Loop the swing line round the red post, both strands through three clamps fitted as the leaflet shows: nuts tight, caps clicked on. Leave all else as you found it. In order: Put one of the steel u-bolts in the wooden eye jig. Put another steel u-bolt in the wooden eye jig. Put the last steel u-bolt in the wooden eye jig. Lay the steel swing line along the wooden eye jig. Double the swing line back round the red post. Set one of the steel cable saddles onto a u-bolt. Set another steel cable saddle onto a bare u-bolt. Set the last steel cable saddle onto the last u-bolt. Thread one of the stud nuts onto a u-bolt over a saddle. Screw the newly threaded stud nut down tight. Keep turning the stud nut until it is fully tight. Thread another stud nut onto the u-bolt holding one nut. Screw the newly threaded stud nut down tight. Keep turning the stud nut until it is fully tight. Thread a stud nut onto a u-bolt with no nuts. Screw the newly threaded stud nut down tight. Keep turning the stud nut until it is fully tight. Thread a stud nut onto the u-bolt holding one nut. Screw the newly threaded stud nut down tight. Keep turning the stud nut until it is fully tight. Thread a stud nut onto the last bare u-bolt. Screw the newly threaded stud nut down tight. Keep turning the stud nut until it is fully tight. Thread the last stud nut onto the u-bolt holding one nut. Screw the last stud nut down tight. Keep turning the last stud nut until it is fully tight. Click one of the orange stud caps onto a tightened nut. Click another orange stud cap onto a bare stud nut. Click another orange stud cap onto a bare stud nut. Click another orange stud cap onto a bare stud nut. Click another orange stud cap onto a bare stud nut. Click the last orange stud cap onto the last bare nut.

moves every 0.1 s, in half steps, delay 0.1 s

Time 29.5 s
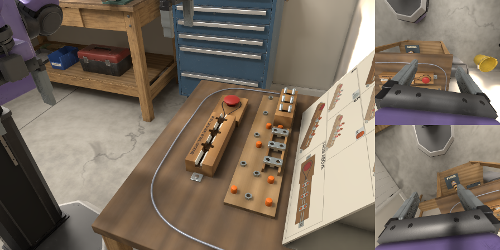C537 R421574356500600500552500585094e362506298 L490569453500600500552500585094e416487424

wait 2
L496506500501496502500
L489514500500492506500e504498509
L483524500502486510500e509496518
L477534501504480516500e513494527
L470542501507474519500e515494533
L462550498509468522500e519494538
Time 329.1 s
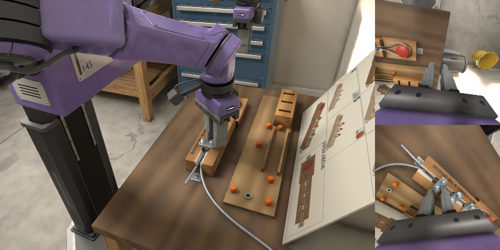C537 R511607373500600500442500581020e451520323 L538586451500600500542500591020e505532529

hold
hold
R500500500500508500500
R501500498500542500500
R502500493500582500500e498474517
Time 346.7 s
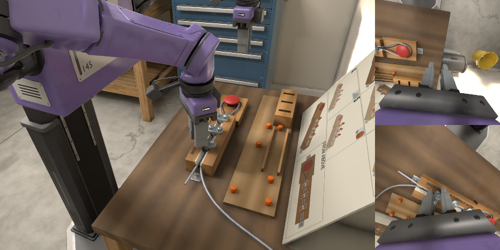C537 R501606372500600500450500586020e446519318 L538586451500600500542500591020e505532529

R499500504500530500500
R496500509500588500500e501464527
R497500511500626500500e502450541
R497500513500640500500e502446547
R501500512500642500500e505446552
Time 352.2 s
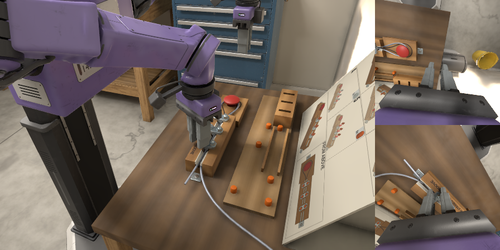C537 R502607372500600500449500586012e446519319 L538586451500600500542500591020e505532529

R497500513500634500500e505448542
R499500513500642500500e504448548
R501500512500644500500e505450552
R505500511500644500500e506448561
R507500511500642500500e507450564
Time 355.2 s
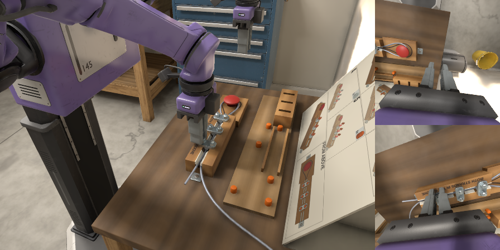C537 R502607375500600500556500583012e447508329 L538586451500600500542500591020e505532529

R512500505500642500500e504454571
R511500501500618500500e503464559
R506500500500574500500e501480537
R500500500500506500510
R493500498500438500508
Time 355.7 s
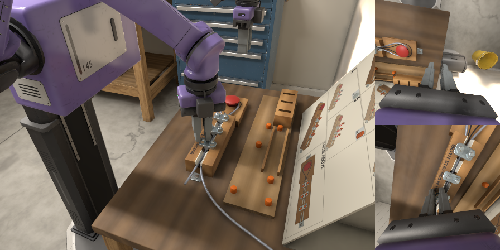C537 R503607376500600500599500517014e447499342 L538586451500600500542500591020e505532529

R490500494500390500500e495532441
R490500492500366500500e495544427
R491500490500358500500e495550427
R493500489500358500500e494552431
R495500489500358500500e494554439
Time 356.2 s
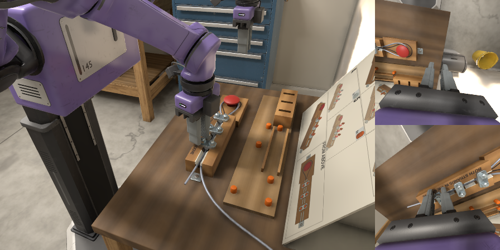C537 R502607374500600500548500588020e447508329 L538586451500600500542500591020e505532529

R497500488500358500500e494556444
R499500488500358500500e493556450
R503500487500358500500e495556456
R504500491500382500500e498546468
R502500493500426500500
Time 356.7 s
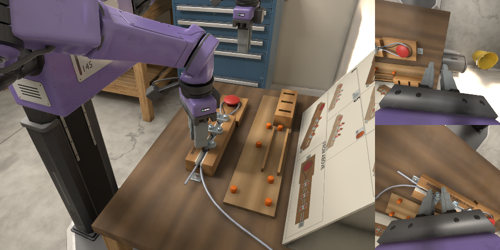C537 R502607372500600500450500587020e446519318 L538586451500600500542500591020e505532529

R500500500500492500480
R497500505500562500500
R496500509500610500500e504456532
R497500513500634500500e504450540
R499500513500642500500e506448546
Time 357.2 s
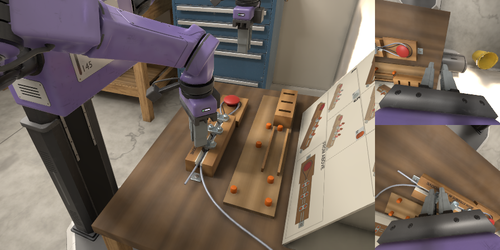C537 R501607373500600500475500597012e446517320 L538586451500600500542500591020e505532529

R501500512500644500500e506446554
R505500511500644500500e505448559
R507500511500642500500e504450563
R510500508500642500500e505452567
R512500505500642500500e504454571
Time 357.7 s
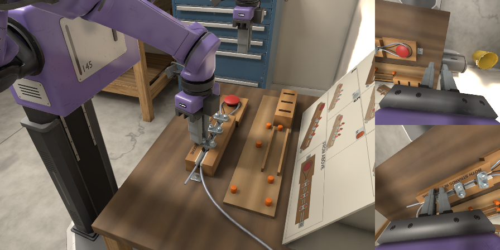C537 R502607376500600500578500562012e447504334 L538586451500600500542500591020e505532529

R509500504500618500500e504464561
R506500500499574498500
hold
hold
hold
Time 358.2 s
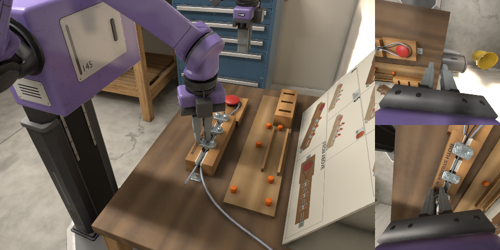C537 R503607376500600500599500514012e447499342 L538586451500600500542500591020e505532529

hold
hold
R496500499500454500510
R491500498501406502508e499530449
R488500495501370502500e496544429
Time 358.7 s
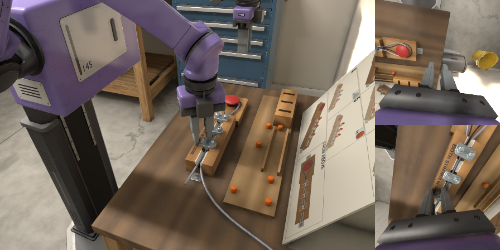C537 R503607376500600500597500526022e447499342 L538586451500600500542500591020e505532529

R490500492500360500500e495550425
R493500489500358500500e494552431
R495500489500358500500e494552437
R497500488500358500500e495554443
R499500488500358500500e495554448
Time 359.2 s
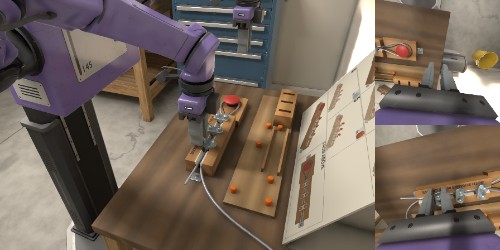C537 R501607374500600500518500598020e446512325 L538586451500600500542500591020e505532529

R501500487500358500500e496556453
R503502487500364500500e496552460
R502500491500404500500e497538474
R501500496500456500480
R499500502500530500500
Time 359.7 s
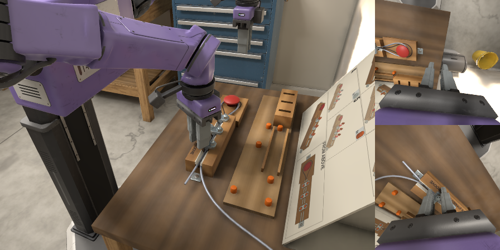C537 R502607372500600500440500580016e446521317 L538586451500600500542500591020e505532529

R496500509500588500500e502464524
R497500511500626500500e504450538
R497500513500640500500e505446544
R501500512500642500500e505446550
R503500512500642500500e506446556
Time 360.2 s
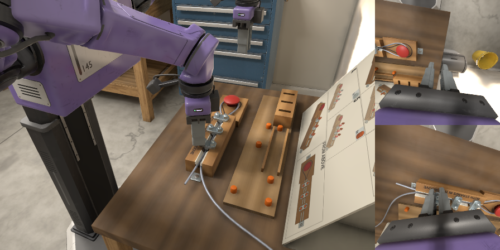C537 R501607374500600500506500600012e446514322 L538586451500600500542500591020e505532529

R507500511500642500500e506448561
R508500508500644500500e507450564
R510500506500644500500e506454569
R509500504500636500500e503458567
R509500502500596500500
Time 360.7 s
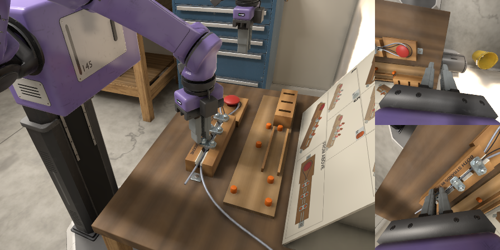C537 R503607376500600500590500544012e447503335 L538586451500600500542500591020e505532529

R504500501500544500510
R498500499500470500508
R491500496500412500500e498526453
R488500495500374500500e495540433
R490500492500360500500e496550429
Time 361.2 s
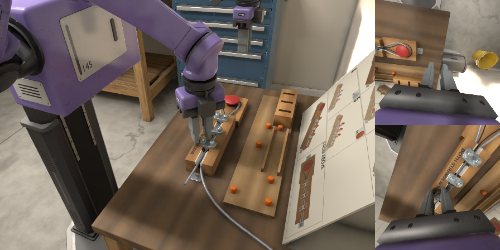C537 R502607376500600500585500552020e447503335 L538586451500600500542500591020e505532529

R493500489500358500500e495552433
R495500489500358500500e494554437
R496500486500358500500e494554444
R499500488500356500500e495556448
R501500487500356500500e496556453
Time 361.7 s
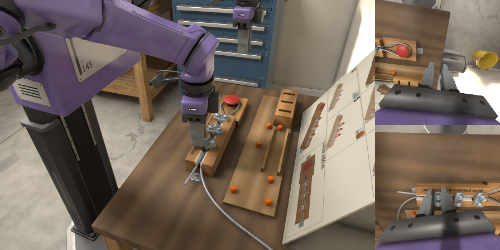C537 R501607373500600500498500600020e446514322 L538586451500600500542500591020e505532529

R503500489500364500500e496552462
R502502491500404500500e498536476
R501502496500456500480e499516490
R499500502500530500500
R496500509500588500500e502466524
